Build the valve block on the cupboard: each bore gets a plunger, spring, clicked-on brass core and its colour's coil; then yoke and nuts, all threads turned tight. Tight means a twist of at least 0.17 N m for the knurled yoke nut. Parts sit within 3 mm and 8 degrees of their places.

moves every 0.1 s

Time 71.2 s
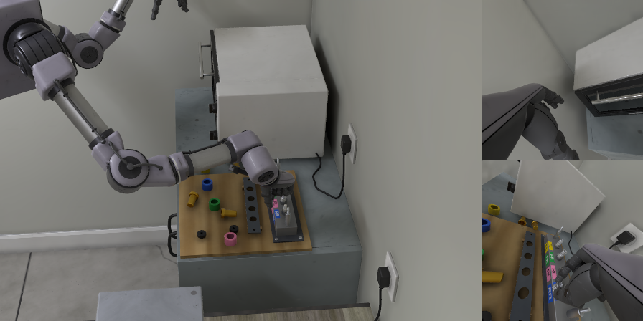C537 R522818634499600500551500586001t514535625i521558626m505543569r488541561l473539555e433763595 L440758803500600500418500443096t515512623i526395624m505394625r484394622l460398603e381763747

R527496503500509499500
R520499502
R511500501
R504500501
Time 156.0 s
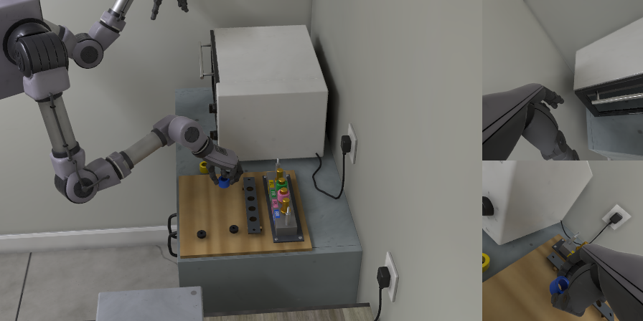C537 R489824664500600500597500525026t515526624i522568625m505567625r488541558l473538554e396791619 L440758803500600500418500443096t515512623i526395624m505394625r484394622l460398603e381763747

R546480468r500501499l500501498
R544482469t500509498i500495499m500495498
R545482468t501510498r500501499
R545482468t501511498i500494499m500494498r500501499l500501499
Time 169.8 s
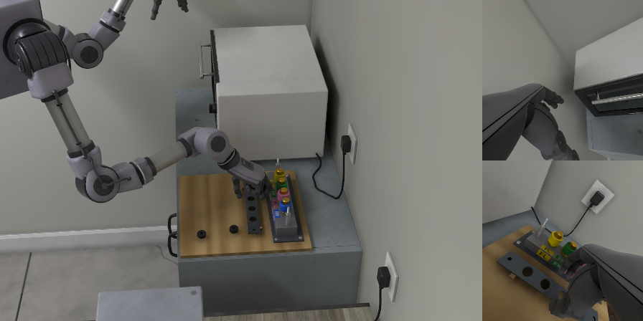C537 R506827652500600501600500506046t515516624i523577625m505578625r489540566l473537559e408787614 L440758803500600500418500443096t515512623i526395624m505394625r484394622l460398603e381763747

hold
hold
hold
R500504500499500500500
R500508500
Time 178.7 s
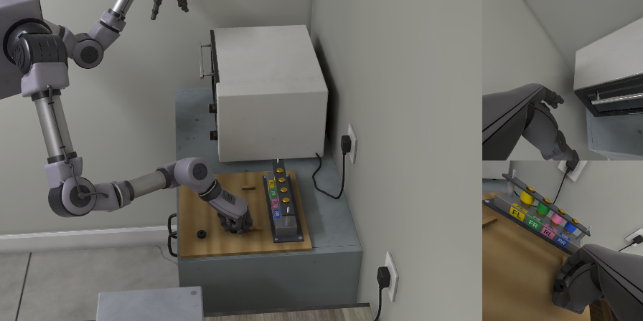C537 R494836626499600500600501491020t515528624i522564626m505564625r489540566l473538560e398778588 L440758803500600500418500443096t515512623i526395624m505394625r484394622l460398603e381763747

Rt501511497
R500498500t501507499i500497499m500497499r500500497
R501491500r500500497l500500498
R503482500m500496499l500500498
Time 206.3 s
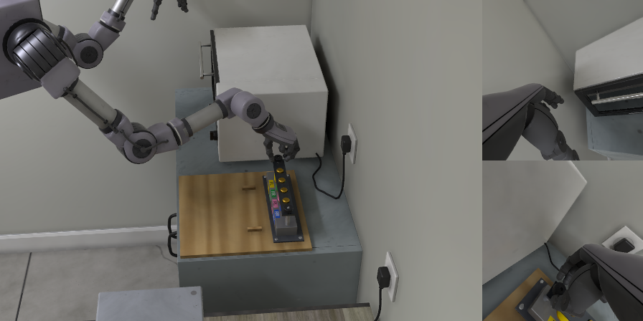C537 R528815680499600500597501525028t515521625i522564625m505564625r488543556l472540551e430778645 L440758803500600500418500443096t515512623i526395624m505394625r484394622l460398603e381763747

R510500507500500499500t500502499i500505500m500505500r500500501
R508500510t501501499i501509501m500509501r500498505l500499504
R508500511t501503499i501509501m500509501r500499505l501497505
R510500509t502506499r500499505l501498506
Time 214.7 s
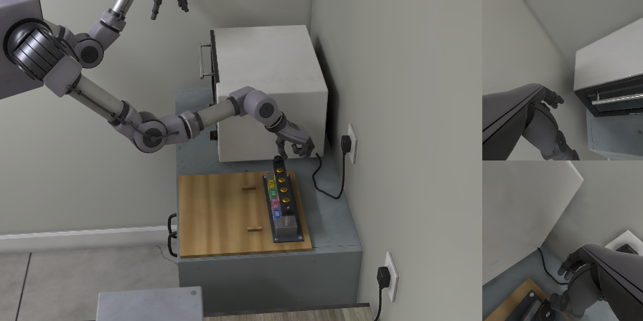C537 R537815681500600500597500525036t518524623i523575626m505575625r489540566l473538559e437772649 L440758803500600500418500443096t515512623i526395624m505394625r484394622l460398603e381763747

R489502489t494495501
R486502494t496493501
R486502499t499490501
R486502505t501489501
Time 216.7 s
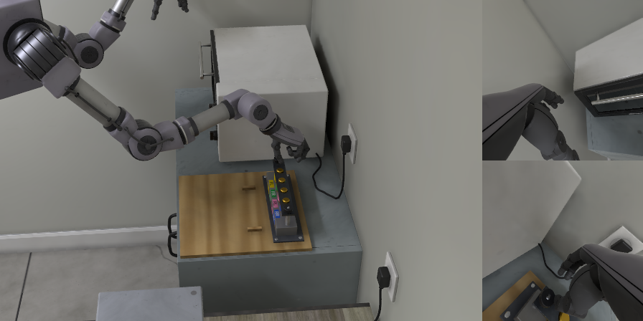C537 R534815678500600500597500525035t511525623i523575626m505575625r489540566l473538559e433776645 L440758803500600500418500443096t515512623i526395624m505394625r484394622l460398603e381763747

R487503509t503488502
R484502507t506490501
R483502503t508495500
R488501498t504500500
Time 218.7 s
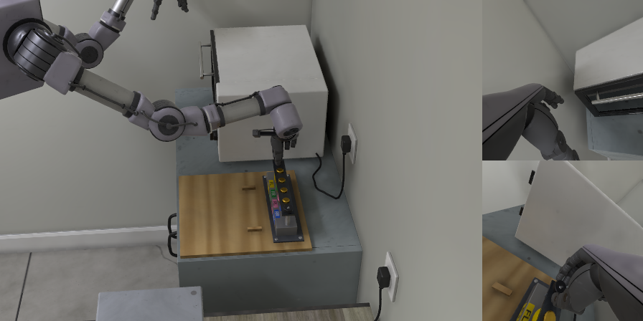C537 R526815680500600500500500600020t515527625i522562626m505561626r489540566l473538560e451759642 L440758803500600500418500443096t515512623i526395624m505394625r484394622l460398603e381763747

R500501499500503501500t503530489i499486494m500487493r500500497l500500498
R500501499500514501500t506547476i498478490m500480488l500500497
R500500499500527500500t507549471i498475488m500477486r500500497
R500500500500534499500t507549471i498473487m500476486r500500497l500500498
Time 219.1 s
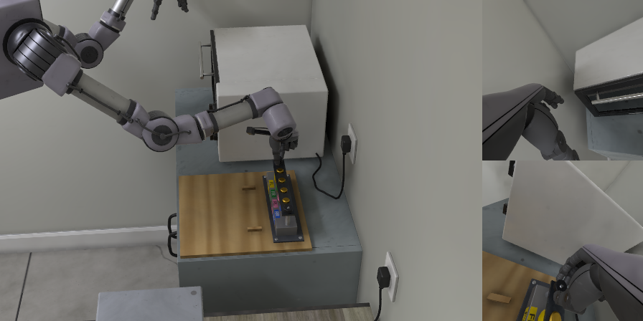C537 R526816680499600500525500597015t512531624i522561625m505562625r489540563l473538557e446764639 L440758803500600500418500443096t515512623i526395624m505394625r484394622l460398603e381763747

R500500500500535499500r500500497l500500498
R501500500500535500500t511547472r500500497l500500498
R502500500500535500500t513547471i498475488r500500497l500500498
R502500500499536500500
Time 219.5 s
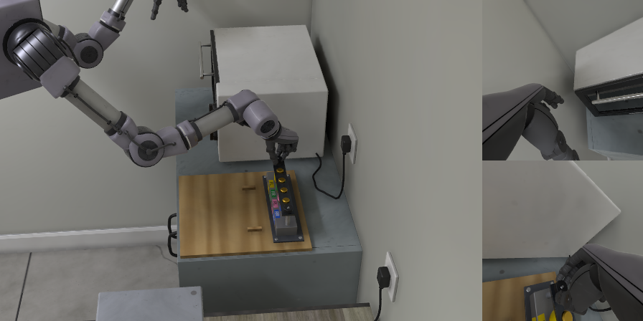C537 R526816680499600500567500574014t510531624i522560625m505562625r489540559l473538555e436774636 L440758803500600500418500443096t515512623i526395624m505394625r484394622l460398603e381763747

R501500499499536500500t514548471m500474486r500501497l500501498
R501500499499536500500
R501500499499535499500
R501500499499536499500t515548471m500474485r500501499l500501498
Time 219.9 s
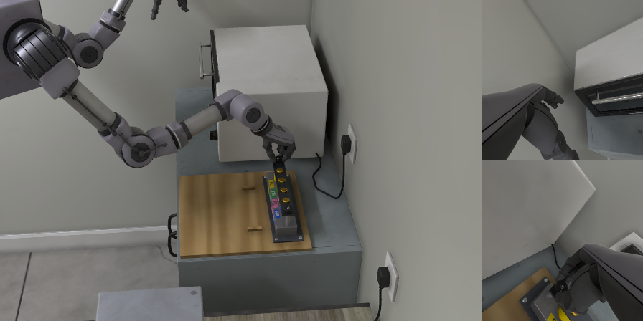C537 R526816680500600500594500534014t509531623i522559625m505562625r488541557l473539553e429779642 L440758803500600500418500443096t515512623i526395624m505394625r484394622l460398603e381763747

R501500498499533500500
R501500498499522500500
R500500499500490500500t517548470r500501499l500501499
hold
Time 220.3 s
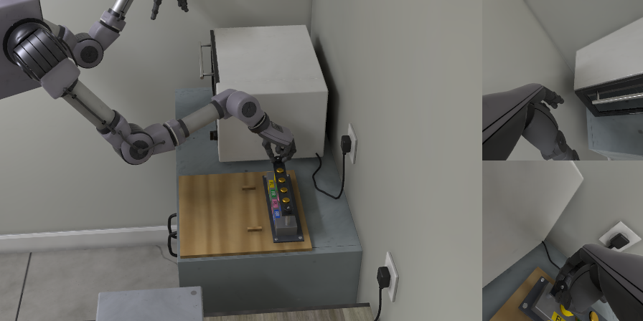C537 R526816680500600500597500523015t511531624i522560625m505561625r488542556l472540551e428780646 L440758803500600500418500443096t515512623i526395624m505394625r484394622l460398603e381763747

hold
hold
R500500500500500500500
R500500500500502500500
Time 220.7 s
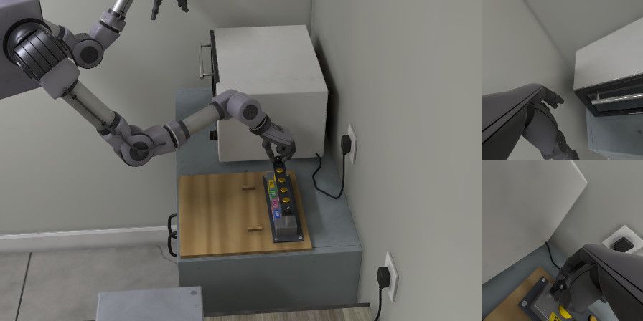C537 R526816680500600500597500525015t512531624i522560625m505561625r488543555l472540551e428780644 L440758803500600500418500443096t515512623i526395624m505394625r484394622l460398603e381763747

R500500500500508500500t515548470i498474488
R500500500500510500500
hold
hold
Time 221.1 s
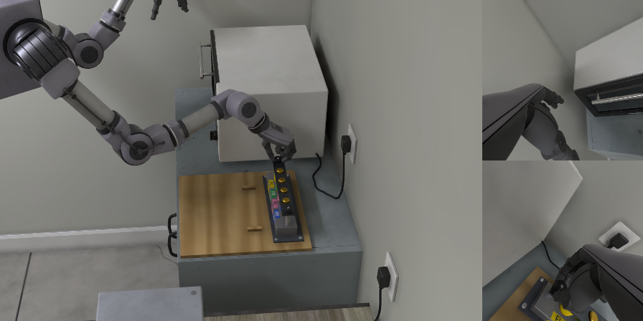C537 R526816680500600500599500517015t513531624i522560625m505561625r488543555l472540551e427780646 L440758803500600500418500443096t515512623i526395624m505394625r484394622l460398603e381763747

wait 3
R500500501
hold
hold
R500499501t510530488i499485494m500485493
R500498501t501503500i500499500m500498500
Rt500499500i500501500m500501500
hold
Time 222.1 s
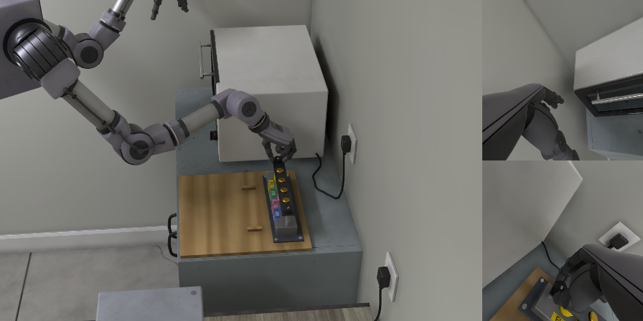C537 R526815680500600500599500517019t512528624i522562626m505564626r488543555l472540551e428780646 L440758803500600500418500443096t515512623i526395624m505394625r484394622l460398603e381763747

Rt501500499i500501500m500500499
Rm500500499
Rt501497499i500504499m500503499
Rt501494500i501509499m500507499r500498505l500498504
Rt502492501i501511500m500510500r500499505l500499504
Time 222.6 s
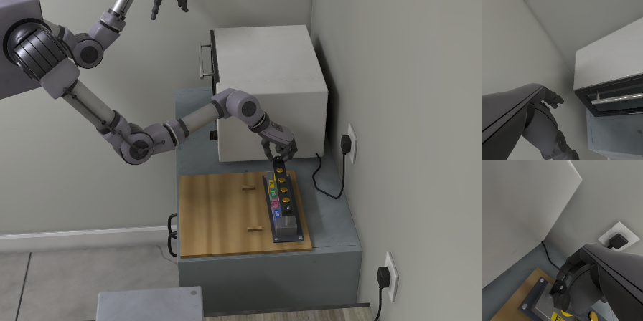C537 R526815681500600500599500516026t513525623i522566625m505567625r488542556l472540551e427780647 L440758803500600500418500443096t515512623i526395624m505394625r484394622l460398603e381763747

Rt501495501i501507501m500506501r500499505l500499504
R499498500t501498500m500502500r500499506l500499505
R498491500t500501500m500499500
R494484500t500499500i500501500m500501500r500499504l500499504
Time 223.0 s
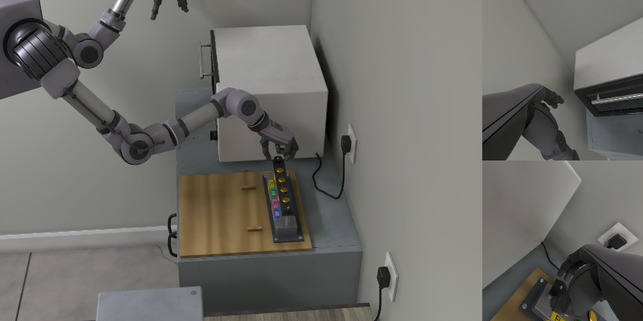C537 R526814681500600500599500516037t515521624i523573626m505573625r489540564l473538558e427780646 L440758803500600500418500443096t515512623i526395624m505394625r484394622l460398603e381763747

R484480499t500495500i500505499m500505500
R472478498t500491500i501508500m500508500r500500501
R461477498t500489500i501511500m500510500
R456476498t500490500i501510500m500510500
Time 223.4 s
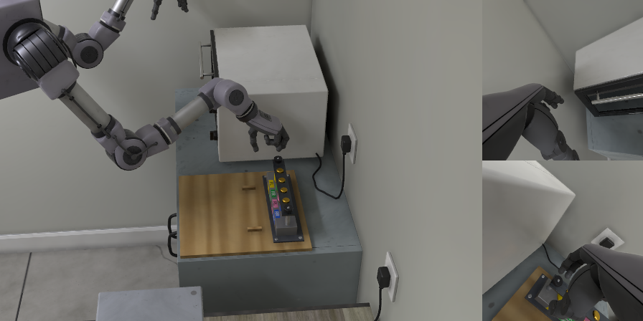C537 R516805680501600500599499516052t515513624i524581626m505580625r489540566l473537560e422784644 L440758803500600500418500443096t515512623i526395624m505394625r484394622l460398603e381763747

R452476497
R453478497
R458481498
R463485499
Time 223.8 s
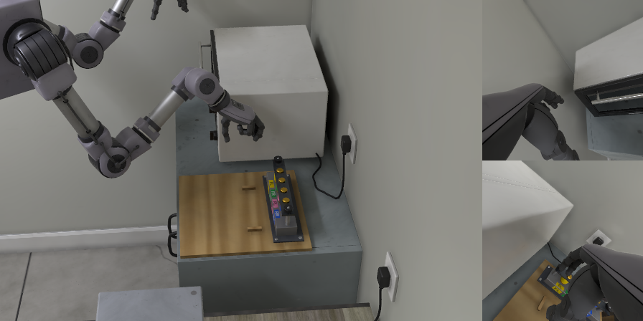C537 R497795679501600501599499516065t515507624i524587625m505587625r489540566l473537560e410789644 L440758803500600500418500443096t515512623i526395624m505394625r484394622l460398603e381763747

R472491499
R480496499
R491499499
hold
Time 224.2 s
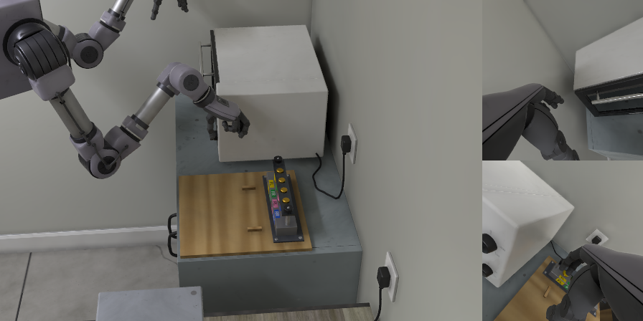C537 R489793679501600500599499516065t515507624i524587625m505587625r489540566l473537560e404791646 L440758803500600500418500443096t515512623i526395624m505394625r484394622l460398603e381763747

R500500500
hold
hold
hold
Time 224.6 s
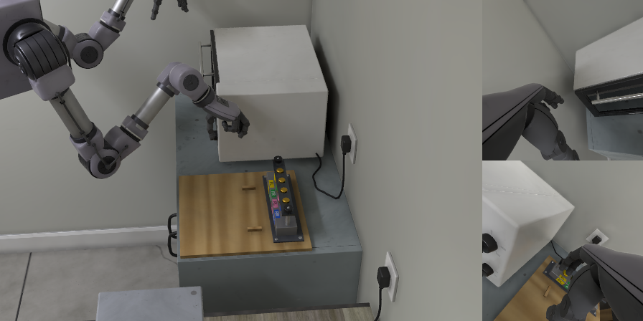C537 R489793679500600500599500516065t515507624i524587625m505587625r489540566l473537560e404791646 L440758803500600500418500443096t515512623i526395624m505394625r484394622l460398603e381763747

hold
hold
hold
hold
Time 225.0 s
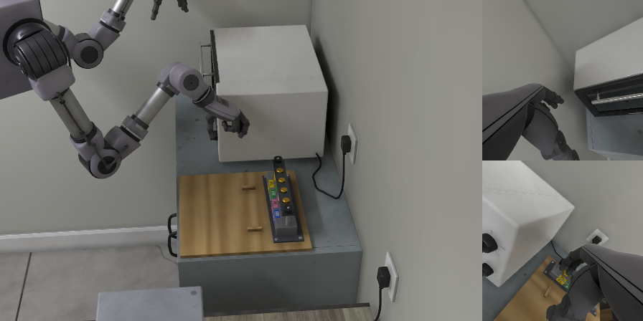C537 R489793679500600500599500516065t515507624i524587625m505587625r489540566l473537560e404791646 L440758803500600500418500443096t515512623i526395624m505394625r484394622l460398603e381763747

hold
hold
hold
hold
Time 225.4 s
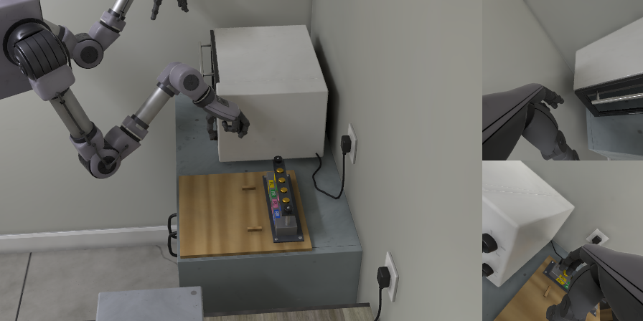C537 R489793679500600500599500516065t515507624i524587625m505587625r489540566l473537560e404791646 L440758803500600500418500443096t515512623i526395624m505394625r484394622l460398603e381763747

done
